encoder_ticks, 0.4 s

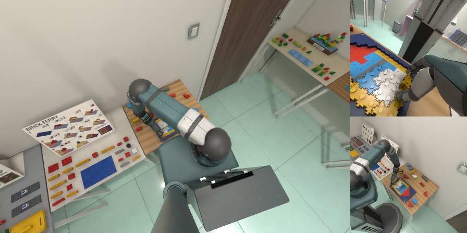R joints -37 80 84 55 -157, 350 183 40, 7 -24 -97, -95 -32 1, 57, tips 15 9 124, 21 80 125, 4 81 125. Torso joints 825. Base. Camera -2 157 994, 40 -11 -91, -27 -96 0
1630,2962,3005,2676,262,57,15,9,124,21,80,125,4,81,125,825,0,0,2048

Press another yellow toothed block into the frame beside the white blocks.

1623,2936,3026,2689,298,54,12,13,125,21,81,125,4,82,125,825,0,0,2048
